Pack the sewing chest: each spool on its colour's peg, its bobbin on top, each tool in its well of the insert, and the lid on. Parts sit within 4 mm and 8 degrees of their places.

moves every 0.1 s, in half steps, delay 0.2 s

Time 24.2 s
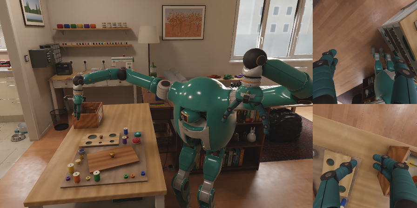C520 R376628554487599495459499591037t500473645i512526646m488527647e445568603 L586579422500600500417500555126t500575645i512426647m488426647e649554442

R524518378503528488500
R524524382503528488500
R521522390500522489500
R517522405500514494500
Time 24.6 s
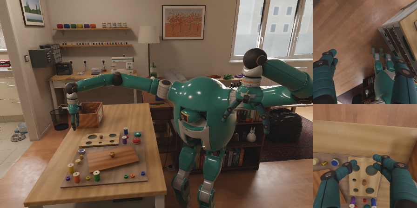C520 R382633528496600500480499598037t500473645i512526646m488527647e439572582 L586579422500600500417500555126t500575645i512426647m488426647e649554442

R512528434501508498500
R508530460500504500500
R502520484
hold
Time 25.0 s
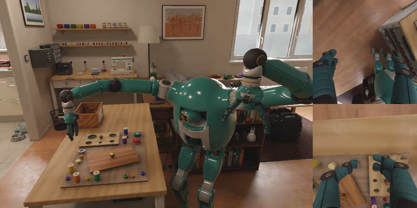C520 R385639510500600501490499599037t500473645i512526646m488527647e438577563 L586579422500600500417500555126t500575645i512426647m488426647e649554442

hold
hold
B503503505
B511509518
B520518535
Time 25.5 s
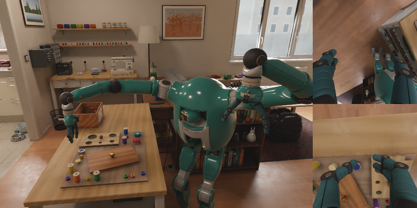C520 R385641509500600500490500599037t500473645i512526646m488527647e438578561 L586579422500600500417500555126t500575645i512426647m488426647e649554442

B527524546
B528525548
R501498498500500500500 B522520539
B512511522
